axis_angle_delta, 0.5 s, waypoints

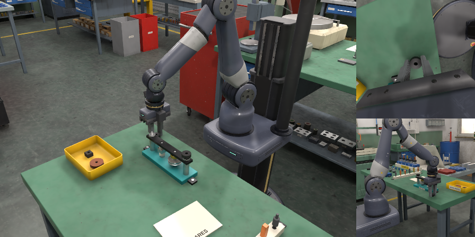R 407 -114 835, 0 0 -100, -100 0 0, 29. Base. Camera 999 660 1475, -58 -64 -51, -74 67 1

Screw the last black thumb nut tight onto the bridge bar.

position: 0.1 0.2 2.3; rotation: 0.00 0.01 1.00 5.9; gripper: 0.0
